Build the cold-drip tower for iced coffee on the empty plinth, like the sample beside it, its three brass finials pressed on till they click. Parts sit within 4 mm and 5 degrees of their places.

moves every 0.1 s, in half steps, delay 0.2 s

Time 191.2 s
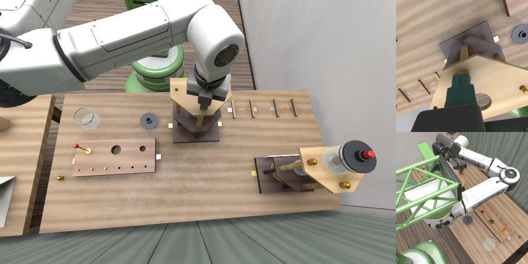C571 R511618309502600499402502520000e425563295

R500478500
R500460500
R498452501
R500458500
R500476500
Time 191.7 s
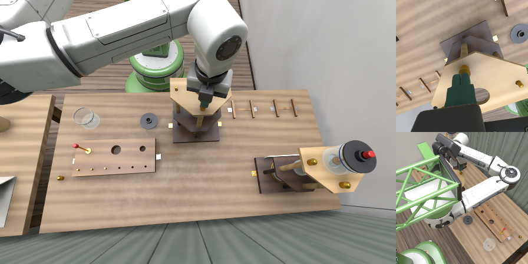C571 R511613309502600499402502520000e425560295

R500492500
hold
hold
hold
B498497500
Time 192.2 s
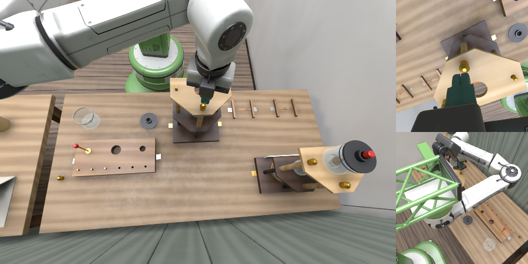C571 R511609309502600499402502520000e425557295

B492490500
B485481500
B479473500
B474467500
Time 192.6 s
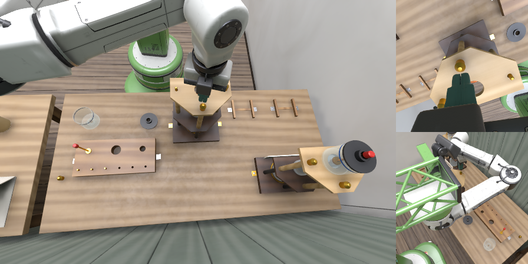C571 R508609312501600499402502520000e424557297

B471464500
B469462500
B470463500
B474466500
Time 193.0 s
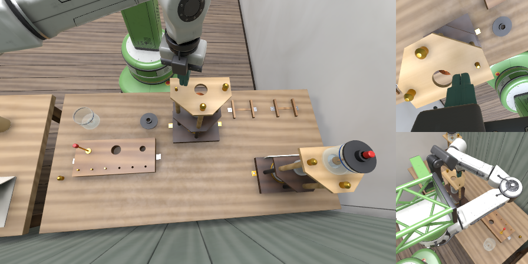C571 R494609325501600499402502520000e411557309

B478472500
R500500500 B484480501
B491489500
hold
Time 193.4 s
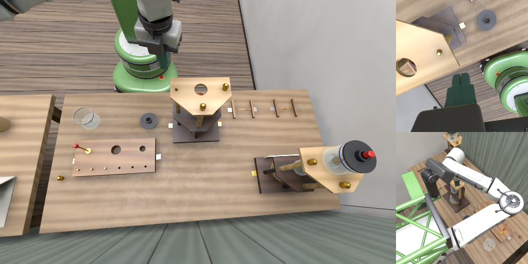C571 R481609336502600499402502520000e397557321

hold
hold
hold
R484510489500500500540
